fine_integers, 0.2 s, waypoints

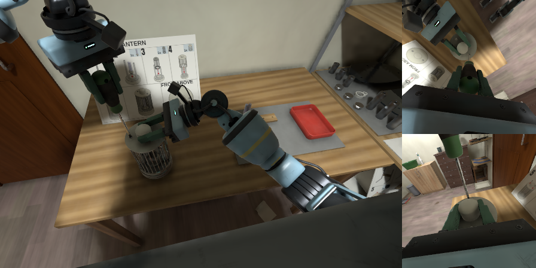R 511 75 946, 1 95 -30, 100 -2 -1, 40. L 513 113 1088, 0 0 -100, -60 80 0, 32. Base. Head -12 52. Camera 172 -15 1339, 60 -13 -79, -21 -98 0
51119,7465,94560,-14517,-14166,-10489,4021,51263,11251,108771,9841,-29804,11,3250,0,0,0,-2086,9091

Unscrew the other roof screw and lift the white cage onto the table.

51129,7481,94582,-14512,-14168,-10477,121,51065,11304,108571,16621,-26575,139,16,-9,-6,1,-2081,9089
